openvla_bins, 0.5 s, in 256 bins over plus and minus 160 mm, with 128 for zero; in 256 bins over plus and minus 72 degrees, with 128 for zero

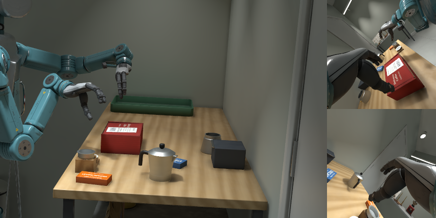R -235 -2 1793, 52 78 -35, 53 -61 -58, 80, tips 15 -1 124, 21 94 125, 4 94 125. L -172 -62 2109, 4 99 -14, -10 14 98, 80, tips 15 1 124, 21 -94 125, 4 -94 125. Base. Camera 548, 6 -98 -19

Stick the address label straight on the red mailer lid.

done
